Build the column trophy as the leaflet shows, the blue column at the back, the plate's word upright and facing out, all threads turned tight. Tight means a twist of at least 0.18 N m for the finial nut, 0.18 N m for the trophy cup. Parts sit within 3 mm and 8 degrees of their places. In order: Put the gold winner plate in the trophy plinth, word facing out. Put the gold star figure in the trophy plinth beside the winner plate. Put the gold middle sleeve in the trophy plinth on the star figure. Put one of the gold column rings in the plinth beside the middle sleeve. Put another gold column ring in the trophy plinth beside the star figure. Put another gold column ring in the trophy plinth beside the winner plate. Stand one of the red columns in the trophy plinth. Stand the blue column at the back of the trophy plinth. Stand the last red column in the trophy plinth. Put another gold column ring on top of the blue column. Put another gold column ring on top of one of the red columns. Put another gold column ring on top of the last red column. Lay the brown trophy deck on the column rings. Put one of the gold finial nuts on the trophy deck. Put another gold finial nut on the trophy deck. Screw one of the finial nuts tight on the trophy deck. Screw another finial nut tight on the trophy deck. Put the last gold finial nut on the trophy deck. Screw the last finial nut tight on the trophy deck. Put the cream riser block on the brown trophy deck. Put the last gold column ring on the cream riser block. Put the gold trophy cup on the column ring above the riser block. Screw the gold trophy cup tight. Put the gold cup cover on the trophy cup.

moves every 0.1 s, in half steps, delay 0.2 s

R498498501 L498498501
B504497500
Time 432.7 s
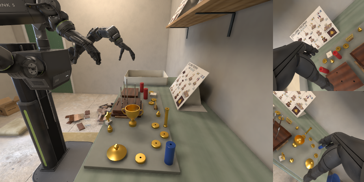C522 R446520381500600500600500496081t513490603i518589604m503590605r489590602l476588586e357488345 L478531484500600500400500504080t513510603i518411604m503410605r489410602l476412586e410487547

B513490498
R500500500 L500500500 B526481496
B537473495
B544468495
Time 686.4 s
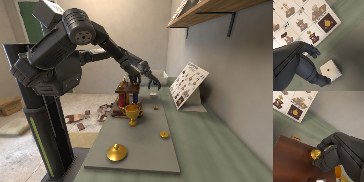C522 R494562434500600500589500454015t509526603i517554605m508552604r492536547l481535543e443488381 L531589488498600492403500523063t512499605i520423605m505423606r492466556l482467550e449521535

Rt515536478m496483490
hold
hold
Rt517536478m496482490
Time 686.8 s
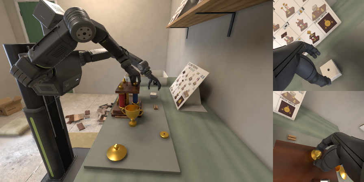C522 R494562434500600500582500443014t507527603i518554605m508552604r492536547l481535543e442486386 L531589488498600492403500523063t512499605i520423605m505423606r492466556l482467550e449521535

R499498504501502502500
R499498504501514502500m498486493
R504498505500526500500t513532481m501498500
R506498507500538500500
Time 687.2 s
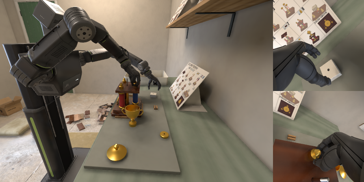C522 R493562434500600500582500442005t511530602i516555605m504539598r492536547l481535543e442486386 L531589488498600492403500523063t512499605i520423605m505423606r492466556l482467550e449521535

R507500509502540499500t508531481i501474489m501496499
R505500509502532499500t506527484i500473489m500494498
Rt500520488i500481492m500495498
Rt498510495i499481492m500499500e502502514
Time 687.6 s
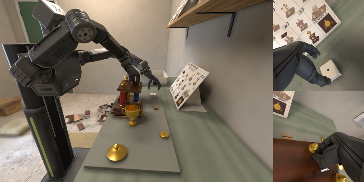C522 R493561434500600500571500430000t518543597i516548603m504537598r492536547l481535543e443487390 L531589488499600492403500523063t512499605i520423605m505423606r492466556l482467550e449521535

Rt498505499i499485493m500502502
Rt499501501i500488496m500505504
Rt497482509i500495499m501516509r500498508l502498507
Ri500492499
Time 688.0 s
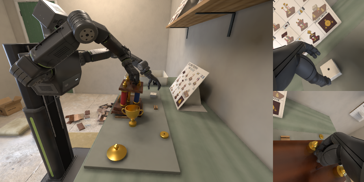C522 R493560435501600500565500424000t516549595i519553606m504532596r492536547l481535543e443487392 L531589488498600492403500523063t512499605i520423605m505423606r492466556l482467550e449521535

Ri500491498l501498505
R502510499i500489498l501500502
R500510500t495483508i500489497
R494508502i500491497
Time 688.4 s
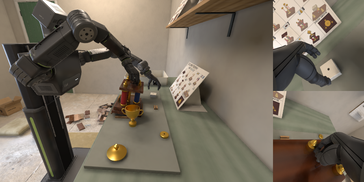C522 R493560435501600500565500424000t517547596i520554607m504535599r492534554l482533549e442487392 L531589488499600492403500523063t512499605i520423605m505423606r492466556l482467550e449521535

R493506504
R492504508m500503501
R490502509t498497501i501498499
R488502510t498496501i502499499m500502501
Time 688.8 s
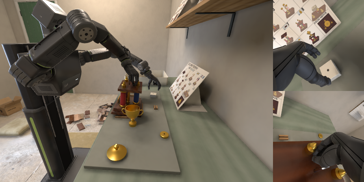C522 R492561433500600500565500424000t514533603i518544604m505546604r492534555l482533550e442487391 L531589487498600492403500523063t512499605i520423605m505423606r492466556l482467550e449521535

R488500508i502500499
R488500510t498496501i503501500
R488498510i502501501
R488498510i502502501m501501501
